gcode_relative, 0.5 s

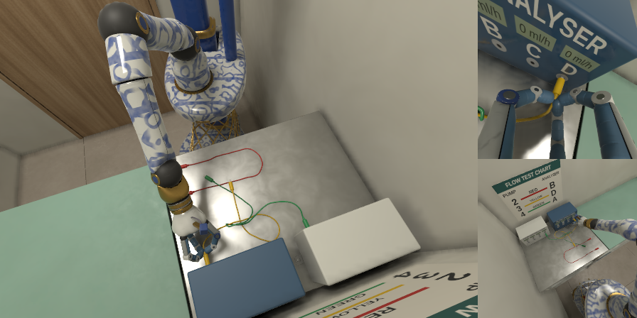R 726 91 45, 70 29 -65, 34 -94 -6, 1, tips 0 -14 133, 8 6 132, -1 1 132. Base. Camera 761 218 731, -43 -4 -90, 0 100 -4

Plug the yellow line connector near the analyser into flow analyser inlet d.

G91 G1 X0.0 Y0.0 Z0.0 A0.0 B0.0 C0.0 S0.0
